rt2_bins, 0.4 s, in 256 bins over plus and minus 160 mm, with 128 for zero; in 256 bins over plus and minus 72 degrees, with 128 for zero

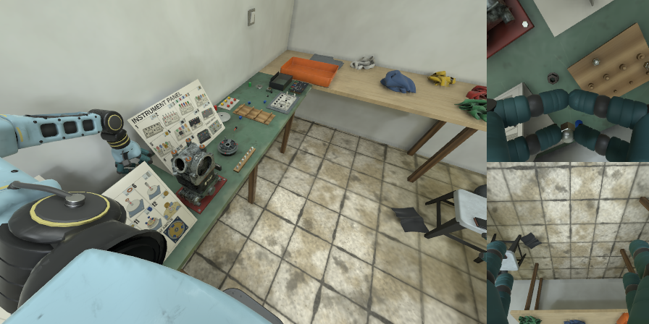R 419 -340 1138, 34 0 -94, 0 100 0, 112, tips 19 -66 131, 19 66 131, -19 66 131, -19 -66 131. L 280 605 928, 0 -4 -100, -86 50 -2, 0, tips 18 7 108, 19 -6 108, -19 -13 109, -19 13 109. Base. Head 31 49. Camera 118 42 1465, 56 34 -75, 52 -85 0

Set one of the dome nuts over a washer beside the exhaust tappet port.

0 128 128 128 128 128 128 0 128 128 128 128 128 128 128 128 128 128 128 128 153 87 189 129 128 107 255 128 128 128 128 128 128 128 128 128 128 128 128 128 128 128 128 128
